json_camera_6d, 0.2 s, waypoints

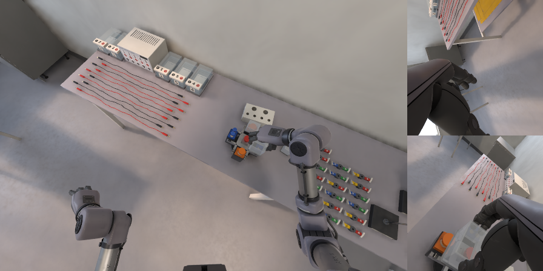R 240 41 682, 0 36 93, -87 -46 18, 54, tips 15 12 124, 24 81 125, 5 81 125, -12 43 55, -28 40 51. L -449 275 595, -68 57 46, 24 77 -59, 96, tips 15 12 123, 26 -105 124, 5 -106 125, -16 -106 122, -40 -102 103. Base. Camera 917, 0 -36 -93
{"right": {"position": [0.240, 0.041, 0.682], "rotation": [-0.494, 0.813, -0.309, -0.870, -0.461, 0.177], "gripper": 0.054, "thumb": [0.015, 0.012, 0.124], "index": [0.024, 0.081, 0.125], "middle": [0.005, 0.081, 0.125], "ring": [-0.012, 0.043, 0.055], "little": [-0.028, 0.040, 0.051]}, "left": {"position": [-0.449, 0.275, 0.595], "rotation": [0.689, 0.294, 0.663, 0.242, 0.769, -0.592], "gripper": 0.096, "thumb": [0.015, 0.012, 0.123], "index": [0.026, -0.105, 0.124], "middle": [0.005, -0.106, 0.125], "ring": [-0.016, -0.106, 0.122], "little": [-0.040, -0.102, 0.103]}, "base": [0.000, 0.000, 0.000]}

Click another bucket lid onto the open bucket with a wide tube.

{"right": {"position": [0.196, 0.041, 0.700], "rotation": [-0.471, 0.820, -0.325, -0.882, -0.441, 0.166], "gripper": 0.039, "thumb": [0.019, 0.053, 0.113], "index": [0.022, 0.060, 0.121], "middle": [0.005, 0.059, 0.119], "ring": [-0.012, 0.042, 0.056], "little": [-0.027, 0.040, 0.051]}, "left": {"position": [-0.450, 0.275, 0.595], "rotation": [0.690, 0.293, 0.662, 0.242, 0.769, -0.592], "gripper": 0.096, "thumb": [0.015, 0.012, 0.123], "index": [0.026, -0.105, 0.124], "middle": [0.005, -0.106, 0.125], "ring": [-0.016, -0.106, 0.122], "little": [-0.040, -0.102, 0.103]}, "base": [0.000, 0.000, 0.000]}
